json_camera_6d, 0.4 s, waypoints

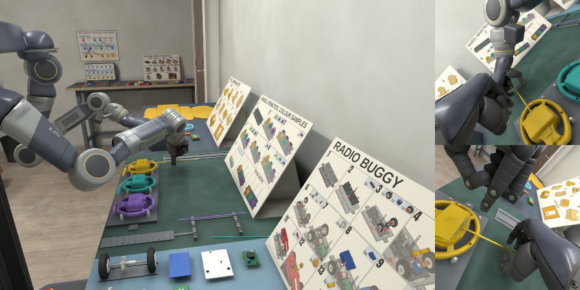R -163 67 1123, -1 91 42, -6 -42 91, 7, tips 17 31 107, 18 62 108, 7 43 71, -10 41 63, -22 40 57. L -252 5 1100, 30 87 38, -95 25 18, 0, tips 21 -44 80, 17 -48 125, 6 -43 75, -10 -40 66, -22 -39 60. Base. Camera 473, -2 -94 -34
{"right": {"position": [-0.163, 0.067, 1.123], "rotation": [-0.998, 0.016, -0.059, -0.060, -0.416, 0.907], "gripper": 0.007, "thumb": [0.017, 0.031, 0.107], "index": [0.018, 0.062, 0.108], "middle": [0.007, 0.043, 0.071], "ring": [-0.010, 0.041, 0.063], "little": [-0.022, 0.040, 0.057]}, "left": {"position": [-0.252, 0.005, 1.100], "rotation": [-0.060, 0.416, -0.907, -0.952, 0.250, 0.177], "gripper": 0.000, "thumb": [0.021, -0.044, 0.080], "index": [0.017, -0.048, 0.125], "middle": [0.006, -0.043, 0.075], "ring": [-0.010, -0.040, 0.066], "little": [-0.022, -0.039, 0.060]}, "base": [0.000, 0.000, 0.000]}

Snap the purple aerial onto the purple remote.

{"right": {"position": [-0.163, 0.066, 1.122], "rotation": [-0.998, 0.016, -0.059, -0.060, -0.416, 0.907], "gripper": 0.006, "thumb": [0.017, 0.033, 0.107], "index": [0.018, 0.062, 0.108], "middle": [0.006, 0.043, 0.074], "ring": [-0.010, 0.040, 0.066], "little": [-0.021, 0.039, 0.059]}, "left": {"position": [-0.252, 0.005, 1.100], "rotation": [-0.060, 0.416, -0.907, -0.952, 0.250, 0.177], "gripper": 0.000, "thumb": [0.021, -0.044, 0.080], "index": [0.017, -0.049, 0.125], "middle": [0.006, -0.043, 0.075], "ring": [-0.010, -0.040, 0.066], "little": [-0.022, -0.039, 0.060]}, "base": [0.000, 0.000, 0.000]}
